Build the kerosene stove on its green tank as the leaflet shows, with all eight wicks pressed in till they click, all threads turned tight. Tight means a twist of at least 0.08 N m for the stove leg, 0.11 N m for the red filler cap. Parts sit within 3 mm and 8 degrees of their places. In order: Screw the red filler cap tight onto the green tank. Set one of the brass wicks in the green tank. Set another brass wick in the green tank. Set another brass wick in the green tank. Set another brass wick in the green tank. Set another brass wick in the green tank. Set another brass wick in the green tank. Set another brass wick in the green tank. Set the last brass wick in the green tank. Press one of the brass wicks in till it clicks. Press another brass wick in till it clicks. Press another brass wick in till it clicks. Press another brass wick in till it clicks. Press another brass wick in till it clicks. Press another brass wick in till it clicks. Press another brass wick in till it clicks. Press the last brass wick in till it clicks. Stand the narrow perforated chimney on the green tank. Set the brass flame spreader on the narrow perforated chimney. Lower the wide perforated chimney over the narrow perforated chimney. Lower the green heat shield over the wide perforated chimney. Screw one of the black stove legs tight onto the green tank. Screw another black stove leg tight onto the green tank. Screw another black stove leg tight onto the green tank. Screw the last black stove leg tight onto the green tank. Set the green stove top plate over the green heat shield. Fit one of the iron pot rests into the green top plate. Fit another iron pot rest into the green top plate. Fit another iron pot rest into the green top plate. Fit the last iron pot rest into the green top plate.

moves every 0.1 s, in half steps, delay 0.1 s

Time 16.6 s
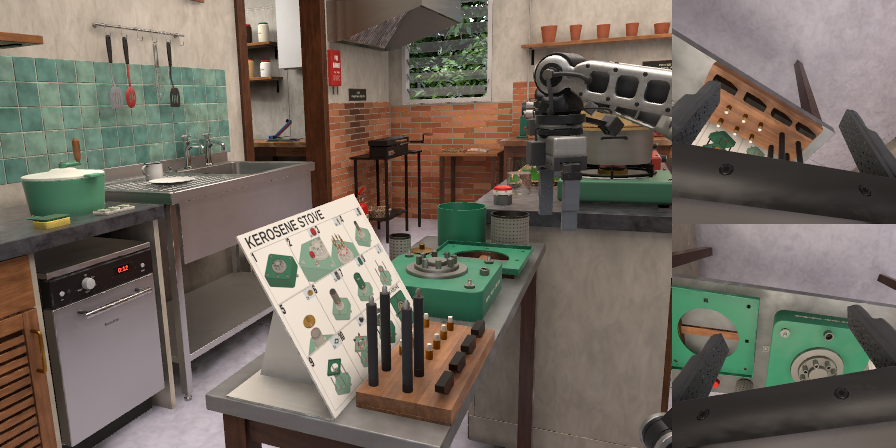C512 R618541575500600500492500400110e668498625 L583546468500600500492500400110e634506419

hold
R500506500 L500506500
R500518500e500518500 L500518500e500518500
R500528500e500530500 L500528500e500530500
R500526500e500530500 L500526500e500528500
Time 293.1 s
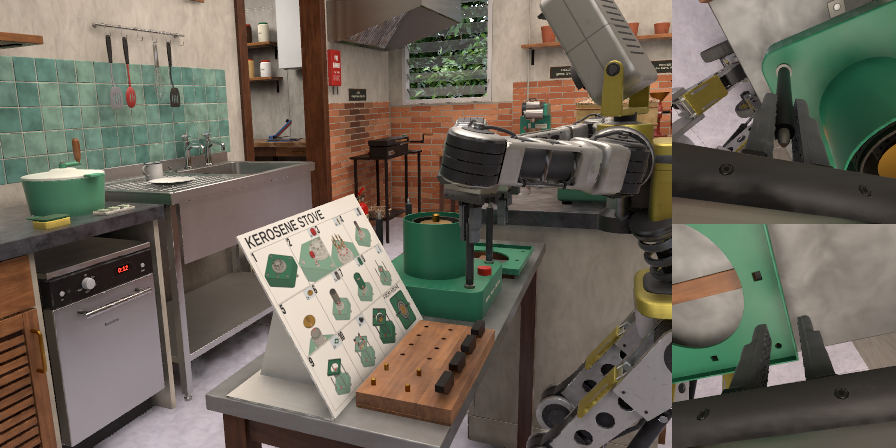C512 R616586658500600500545500589026e687524669 L566569539500600500460500592015e550520468

L500500500500610500500
L502500501500610500500e499502502
L502500501500610500500
L500500500500610500500
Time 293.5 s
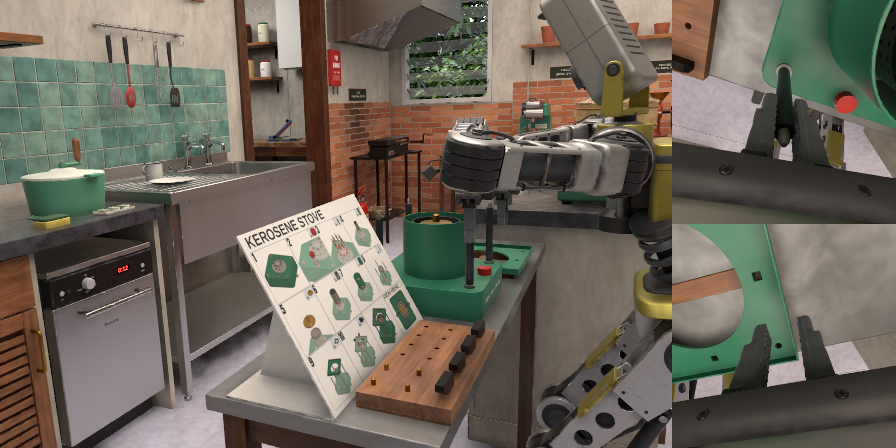C512 R616586658500600500545500589026e687524669 L566569539500600500532500595015e550522469

L500500500500610500500
L500500500500610500500e499504502
L500500500500610500500
L500500500500602500500
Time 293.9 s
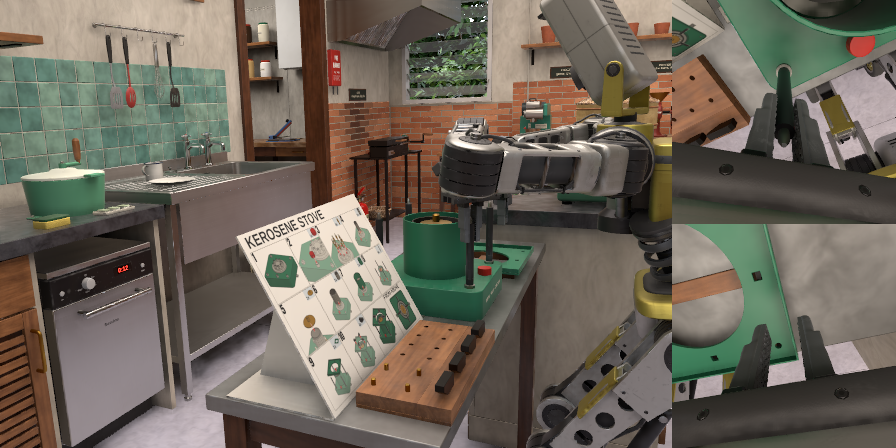C512 R616586658500600500545500589026e687524669 L566569539500600500595500530015e550523469

L500500500500562500500
L500500500500522500500
hold
hold
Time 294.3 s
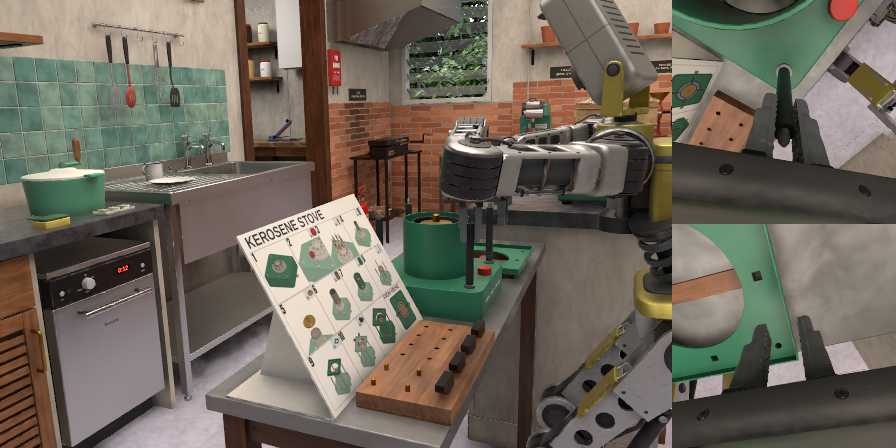C512 R616586658500600500545500589026e687524669 L566569539500600500600500491015e550525469

L500500500500452500510
L500500500500406500509e502488501
L500500500500392500500
L500498500500390500500
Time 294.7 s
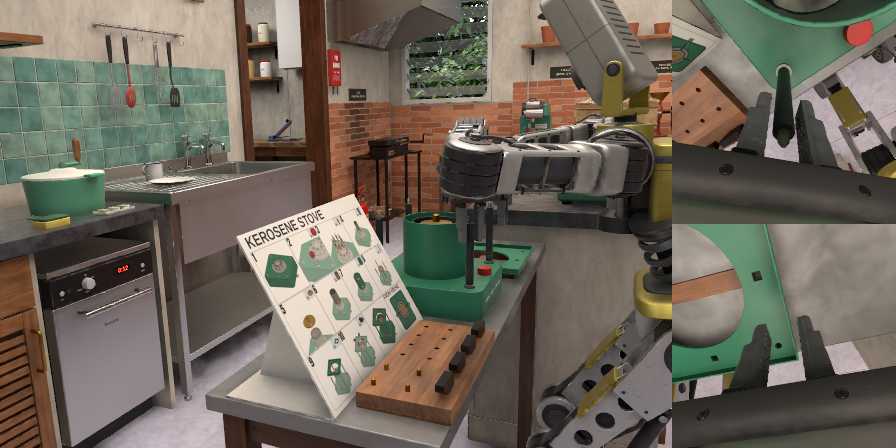C512 R616586658500600500545500589026e687524669 L566570539500600500597500526024e550524469

L500500500500390500500
L500500500500390500500e502490501
L500500500500390500500
L500500500500390500500
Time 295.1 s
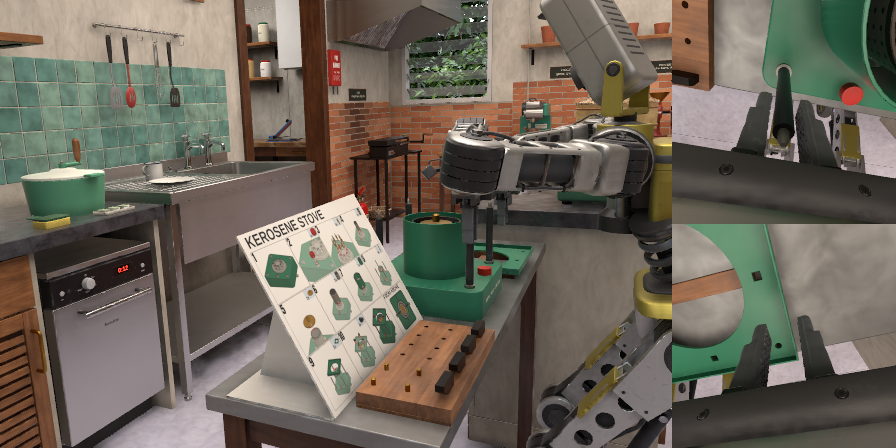C512 R616586658500600500545500589026e687524669 L566569539500600500536500593024e550522469

L500500500500390500500
L500500500500392500500e503486499
L500500500500392500500
L500500500500390500500
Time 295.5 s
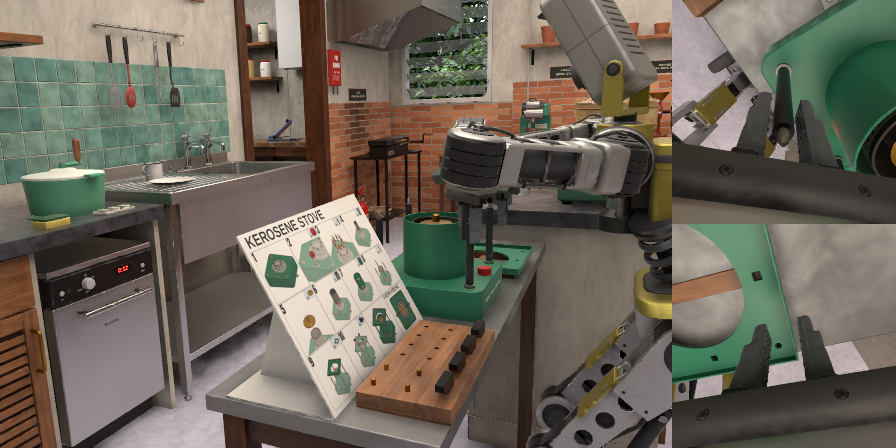C512 R616586658500600500545500589026e687524669 L566569539500600500455500589024e550520468

L500500500500390500500
L500500500500390500500
L500500500500390500500e503488499
L500500500500390500500
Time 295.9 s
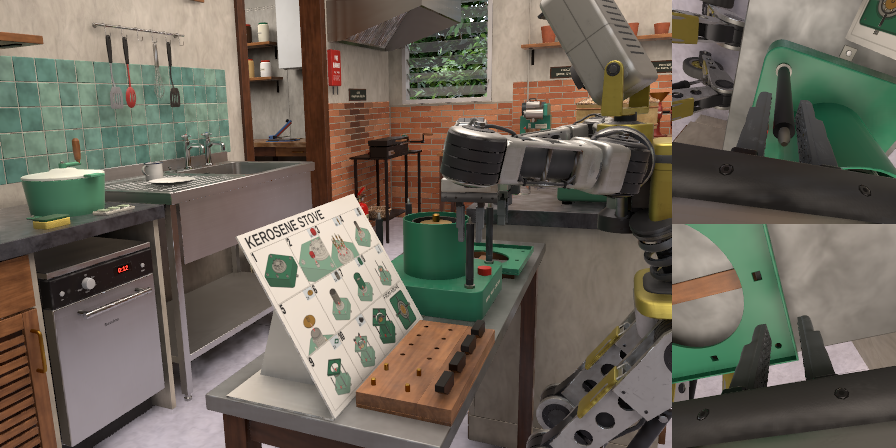C512 R616586658500600500545500589026e687524669 L566569539500600500407500536024e550519468

L500500500500390500500
L500500500500390500500
L500500500500390500500e503486499
L500500500500392500500
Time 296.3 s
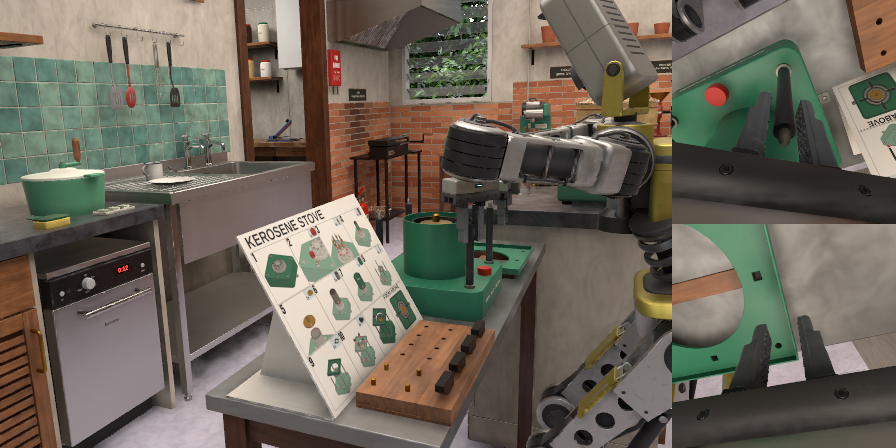C512 R616586658500600500545500589026e687524669 L566569539500600500416500446024e551517468

L500500500500392500500
L500500500501390498500
L502500501501390498500e503490499
L500500500500390500500
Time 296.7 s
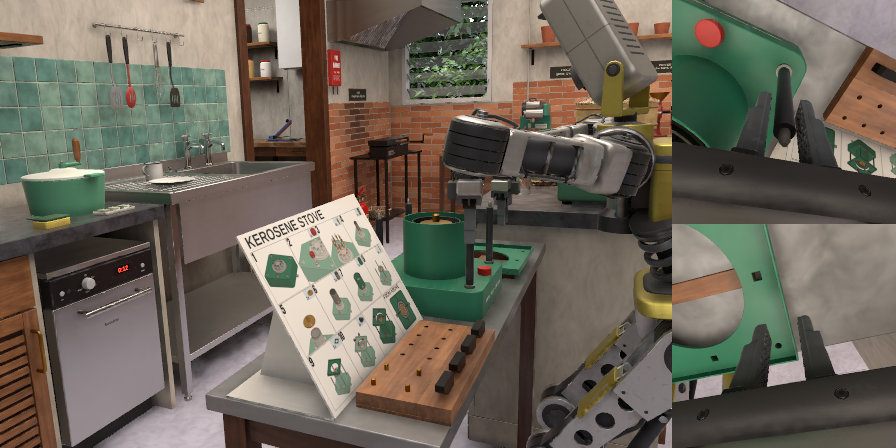C512 R616586658500600500545500589026e687524669 L566569539500600500484500401024e551515468

L500500500499390502500
L500500500500390500500e503488497
L500500500500390500500
L500498500500406500476
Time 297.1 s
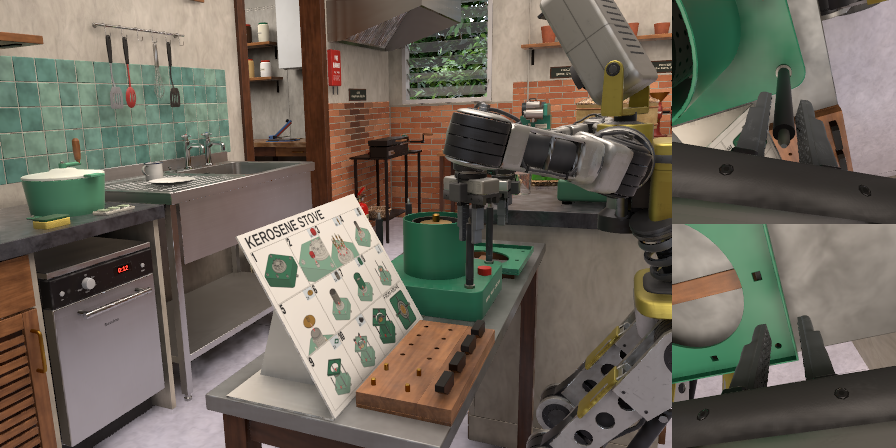C512 R616586658500600500545500589026e687524669 L566570539500600500554500416024e552513468

L500500500500484500500
L500500500500566500500
L500500500500602500500e498506499
L500500500500610500500
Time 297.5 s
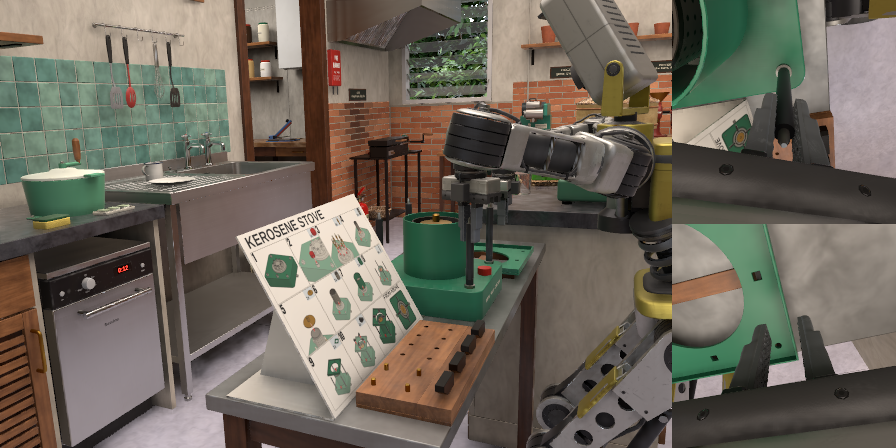C512 R616586658500600500545500589026e687524669 L566569539500600500557500418015e552513468

L500500500500610500500
L500500500500610500500
L500500500500610500500e499506497
L500500500500610500500
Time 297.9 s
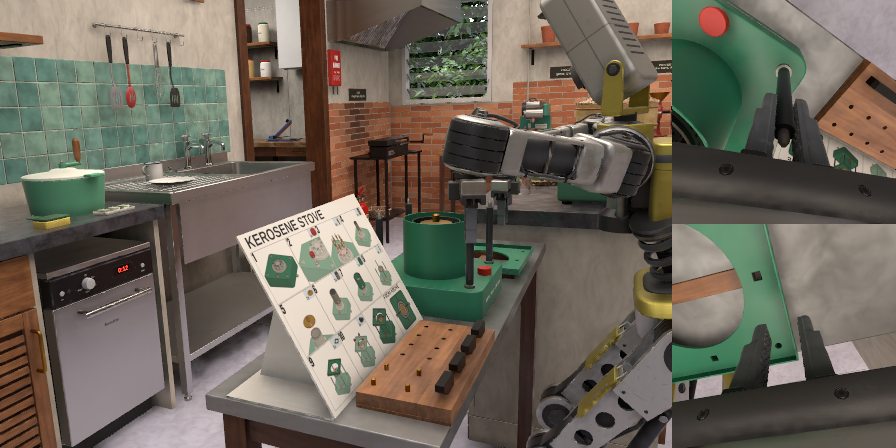C512 R616586658500600500545500589026e687524669 L566569539500600500478500403015e551515468

L500500500500610500500
L500500500500610500500
L500500500500608500500e499504502
L499500502500608500500
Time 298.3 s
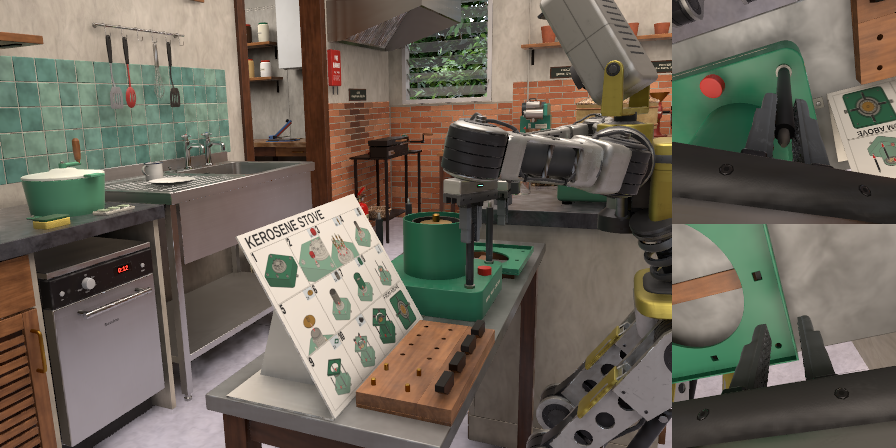C512 R616586658500600500545500589026e687524669 L566569539500600500413500451015e551517468

L499500502500610500500
L500500500500610500500
L502500501500610500500e499504502
L502500501500610500500
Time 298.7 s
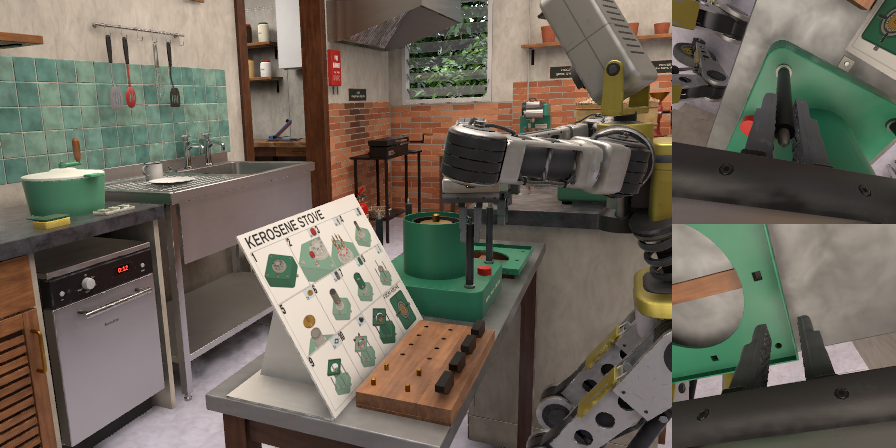C512 R616586658500600500545500589026e687524669 L566570539500600500402500522015e551519468

L502500501500610500500
L502500501500610500500
L502500501500610500500e499504502
L502500501500610500500
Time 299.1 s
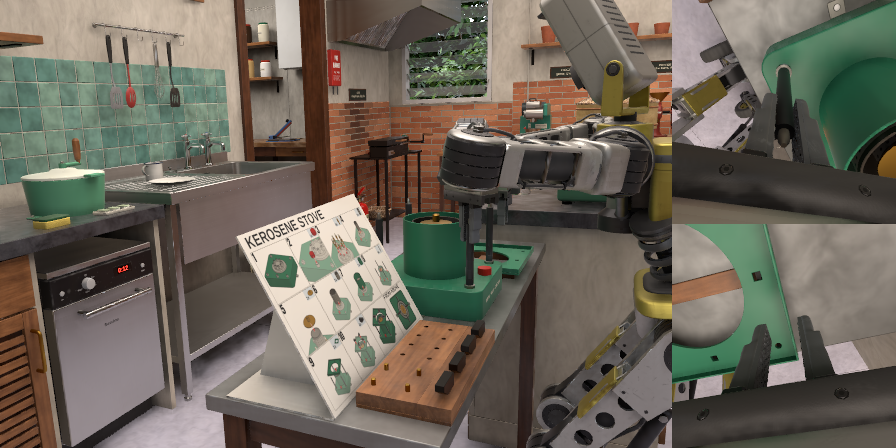C512 R616586658500600500545500589026e687524669 L566570539500600500460500592015e550521468

L502500501500610500500
L502500501500610500500
L500500500500612500500e499502502
L500500500500612500500
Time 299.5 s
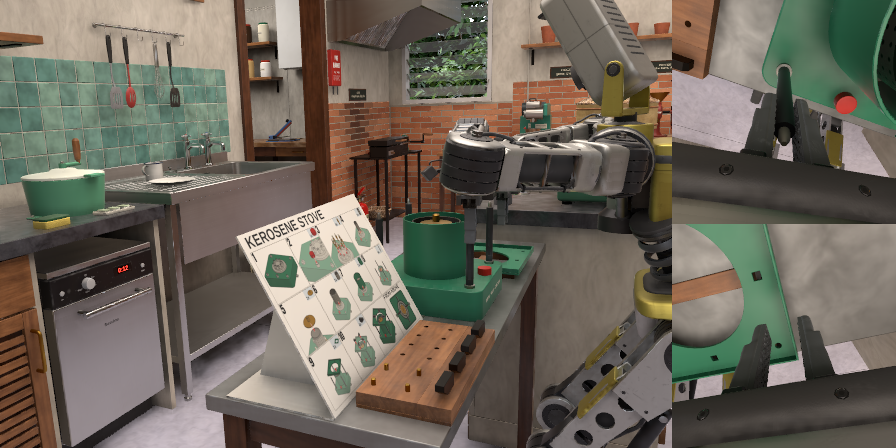C512 R616586658500600500545500589026e687524669 L566570539500600500540500592016e550522469

L502500501500612500500
L500500500500612500500
L499500502500612500500e499504502
L499500502500604500500
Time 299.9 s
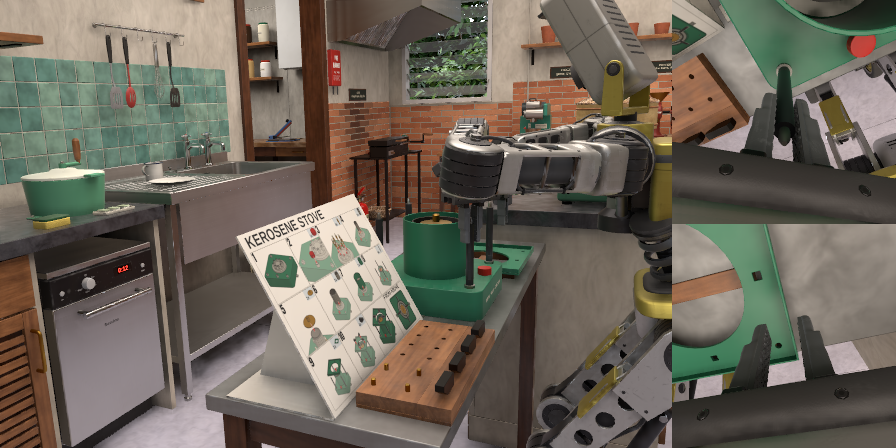C512 R616586658500600500545500589026e687524669 L566570539500600500595500531016e550524469

L500500500500564500500
L500500500500524500500
hold
hold
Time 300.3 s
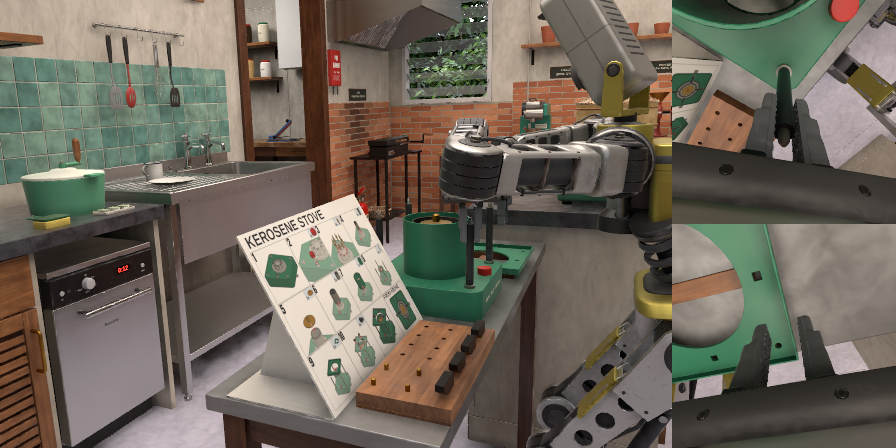C512 R616586658500600500545500589026e687524669 L566570539500600500600500493015e550524469

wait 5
L500500500500454500510
L500500500500408500509
L500500500500394500500e501490496
L500500500500392500500
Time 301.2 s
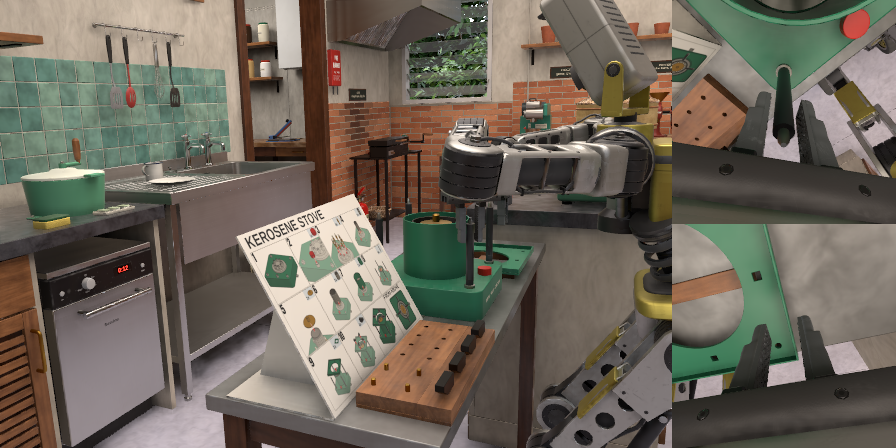C512 R616586658500600500545500589026e687524669 L566570539500600500596500526024e550524469

L500500500500390500500
L500500500500390500500
L500500500500392500500e502488501
L500500500500392500500
